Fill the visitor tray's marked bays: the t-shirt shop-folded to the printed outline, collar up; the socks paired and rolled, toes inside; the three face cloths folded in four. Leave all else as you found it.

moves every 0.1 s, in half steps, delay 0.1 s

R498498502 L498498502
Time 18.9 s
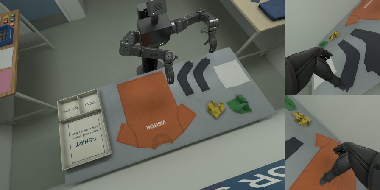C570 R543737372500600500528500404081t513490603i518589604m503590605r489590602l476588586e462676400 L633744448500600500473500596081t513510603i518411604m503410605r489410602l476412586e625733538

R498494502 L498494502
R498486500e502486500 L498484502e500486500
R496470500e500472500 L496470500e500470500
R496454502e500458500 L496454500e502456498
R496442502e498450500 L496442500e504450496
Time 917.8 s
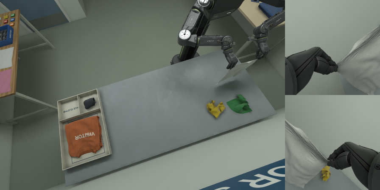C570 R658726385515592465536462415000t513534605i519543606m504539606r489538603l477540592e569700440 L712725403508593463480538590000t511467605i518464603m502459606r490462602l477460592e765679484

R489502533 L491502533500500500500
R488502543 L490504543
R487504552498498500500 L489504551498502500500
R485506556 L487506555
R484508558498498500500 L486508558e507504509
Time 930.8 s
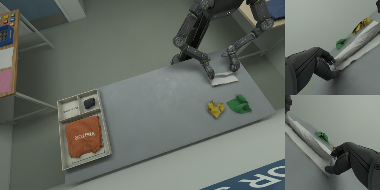C570 R650791401522584450534445424033t513520605i518559605m503572607r490575604l479571591e568735464 L705791417511584446482555582026t513480604i518441605m503441605r490441602l477439592e752726489

Rm500504500r499505499l500502500
Rm500504499
Rm500503499r500503499
Rm500503499r500503499l500502500
Rm500504499r500503499
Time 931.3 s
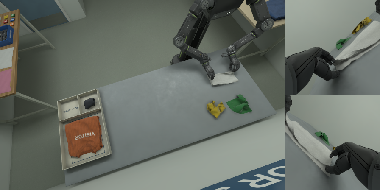C570 R650791401522584450534445424036t513520605i518559605m503578606r489582603l479573591e568735464 L705791417511584446482555582026t513480604i518441605m503441605r490441602l477439592e752726489

R500498502t500495500i500505500m500499499r500499500l498495501 L500498502
R500490502502500502500m500492499r500492500l498493501 L500490502502500500500
R500482502506500501500t500496500m500489500r500488500l499493501 L500482502506500501500
R498472500510500503500m500488500r500489500l500496500 L502472500510500503500
R498466498515502505500t500502500i500498500m500501500r500488500l500497500 L502468500512500503500
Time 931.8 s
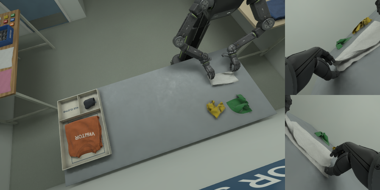C570 R650790401521585452534447422040t513515605i518564605m503571605r489575602l477568592e567735463 L705790417511585448482553583026t513480604i518441605m503441605r490441602l477439592e753725489

R497462494519504508500t500507499i499494500m500502500r500489500l500497500e495466468 L506464499517500504500
R497464488525508512500t500499500i499500500m500495500r500497500l500499500e500462460 L508464501520500504500
R496464480529510511500t500502500i500499500m500495500r500496500l500496500 L510462499523500506500
R493466475531510511500t500496500i500503500m500493500r500499500l500501500 L514466499524500504500
R493470471529508511500r500499500 L514470497522500504500
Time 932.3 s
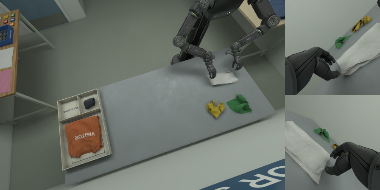C570 R649783399515592464534461414034t513517605i517562605m503567606r489565602l477564592e566728457 L706783417508591459481542589026t513480604i518441605m503441605r490441602l477439592e758719488

R493474471525508510500i500502500 L516476496520500504500e515460490
R493482473521506508500 L514482497517500504500
R493486475517506506500 L512488499512500503500
L506492501508500501500
R499494494
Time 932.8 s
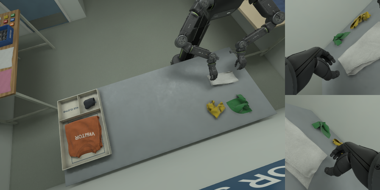C570 R647779392506598482530481407036t513515604i518564605m503563606r489564602l477566592e569721450 L709778416505596474480527594026t513480604i518441605m503441605r490441602l477439592e761711487

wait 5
L500500502
L500500500
hold
hold
hold
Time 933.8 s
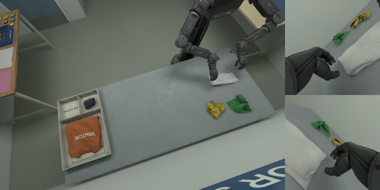C570 R648778392506598483530482406036t513515604i518564605m503563606r489564602l477566592e569721449 L709778416505597475480526594026t513480604i518441605m503441605r490441602l477439592e761711487

R504506502502500502500 L507492505
R510512501506502501500 L513484511500502500500
R516520502508504503500 L522474516
R518526502510506503500 L528468519502504502500
R520530502513508505500 L534460521
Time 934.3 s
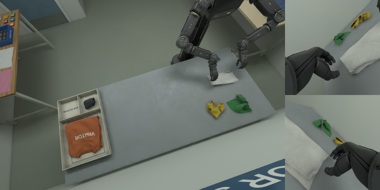C570 R649781392504599486529486405036t513515604i518564605m503563606r489564602l477566592e571722448 L712775418505597475481526595026t513480604i518441605m503441605r490441602l477439592e763709488

R518530500515508505500 L538456522502504500500
R516528502512506503500 L541454524500504500500
R512524503510506503500 L541454524500506500500e538458538
R508522503 L541456526500506500500
R506518503504502502500 L543456526498506500500
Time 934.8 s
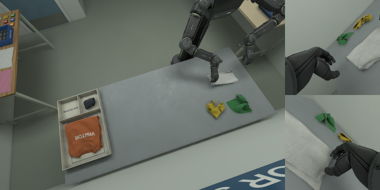C570 R653787392501600496524496403036t513515604i518564605m503563606r489564602l477566592e578725447 L720766422503597475484525595026t513480604i518441605m503441605r490441602l477439592e771702496

R502518502 L543456526498508498500
R502516502502500500500 L541454526496508498500
R502516502 L539452524496508498500
R500514502502500500500e508498495 L536452523496508500500
R498514502 L532452521496508500500
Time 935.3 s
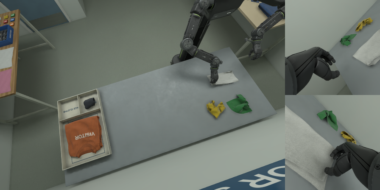C570 R654792392500600498524497403036t513515604i518564605m503563606r489564602l477566592e581727447 L729756427503596473489527596026t513480604i518441605m503441605r490441602l477439592e779695508

R498512502 L528456519494508501500
R498510502 L522462516494506499500
R498508502 L515470513496506498500
L509480507498504500500
L502490504
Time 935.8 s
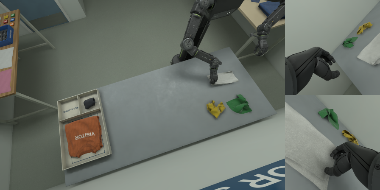C570 R654794392500600498524498403036t513515604i518564605m503563606r489564602l477566592e582727446 L735748431501595469495531595026t513480604i518441605m503441605r490441602l477439592e782690519

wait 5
Rm501500500
hold
Rm501501499
hold
hold
Rt500505500i500494500m499496500r500495500l500496500
Rm499496501
Rr500495500l500496500
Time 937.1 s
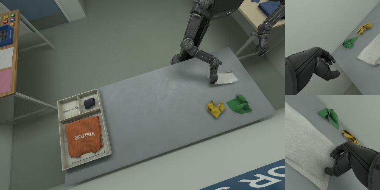C570 R654794392500600498524498403035t513515604i518563606m504564605r489563602l477565592e582727446 L735747431501595469495531595026t513480604i518441605m503441605r490441602l477439592e783690520

Rt500504500i500494500m500496500r500494500l500495500
Rt500504500i500494500m500495500r500494500l500495500
Ri500494500m500495500r500494500l500495500
Rt500504500i500494500m500495500r500494500l500495500
Rt500504500i500494500m500495500r500494500l500494500
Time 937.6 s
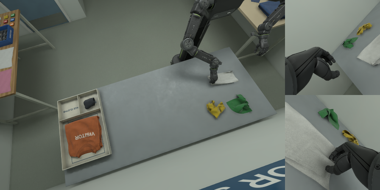C570 R654794393500600498524498403022t512521604i518554606m503557605r489554602l477557592e582727446 L735747431501595469495531595026t513480604i518441605m503441605r490441602l477439592e783690520

Rt500505500i500493500m500495500r500494500l500494500
Rt500505500i500493499m500495500r500494500l500494500
Rt500505500i500492499m500495500r500494500l501494500
Rt500506500i500493499m500495500r500494500l501494500
Rt500507500i500494499m500495500r500494499l500494500
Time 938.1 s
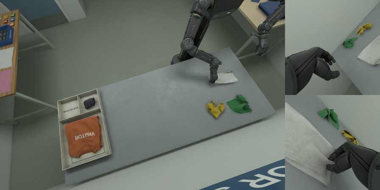C570 R654794393500600498524498403010t512525605i518545606m503550605r489545603l476549592e582727446 L735747431501595469495531595026t513480604i518441605m503441605r490441602l477439592e783690520

Rt501508499i500494498m500494499r500495499l500494500
Rt501508500m500494500l500495500
Rt501508499m500495500
Rt501503499m500494500
Rt501511497i499497499m500497498
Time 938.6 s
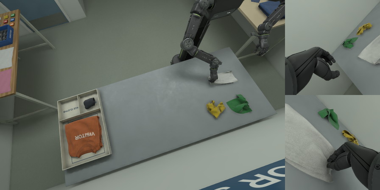C570 R654794392500600498524498403001t512529606i518540605m503544606r489539602l476541592e582727446 L735747431501595469495531595026t513480604i518441605m503441605r490441602l477439592e783690520

Rt502519494i498492497m501495497
Rt503527489i498488495m501494496
Rt504528488i498487494m501493496
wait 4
R500494502498500502500
R502484502498500504500
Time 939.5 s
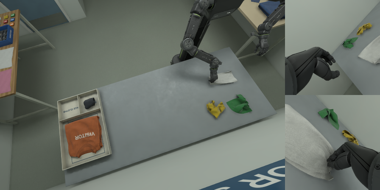C570 R654794392500600498524498403000t512532605i519540605m503542606r489538602l477540592e582727446 L735747431501595469495531595026t513480604i518441605m503441605r490441602l477439592e783690520

R506472501497500506500
R508462501497500508500
R510456503495500511500 L498498502
R513452505495500511500
R515450505493500511500
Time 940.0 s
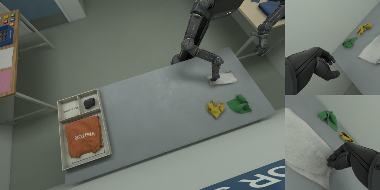C570 R655788392495600496524497403000t512533605i519541605m503542606r489538602l477540592e583725445 L735747431501595469495531595026t513480604i518441605m503441605r490441602l477439592e783690520

R517448504493500511500
R519450506493500511500
R521452506493502511500
R523456506495502511500
R523460506495500511500e530484481
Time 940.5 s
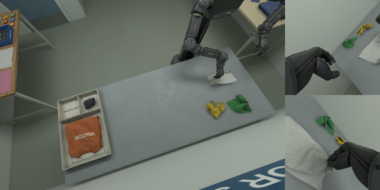C570 R659777393487599491524494403000t512533605i519541605m503542606r489538602l477540592e586723442 L735747431501595469495531595026t513480604i518441605m503441605r490441602l477439592e783690520

R521468506497500508500e526476479
R517474506497500506500e522470478
Re515478485
hold
hold
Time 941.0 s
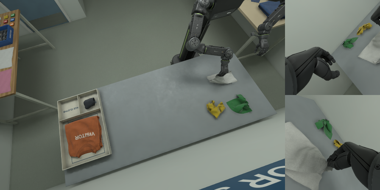C570 R663771394482598488524493403000t512533605i519541605m503542606r489538602l477540592e591718438 L735747431501595469495531595026t513480604i518441605m503441605r490441602l477439592e783689520

R498498502
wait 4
R496500500
hold
hold
R498498502
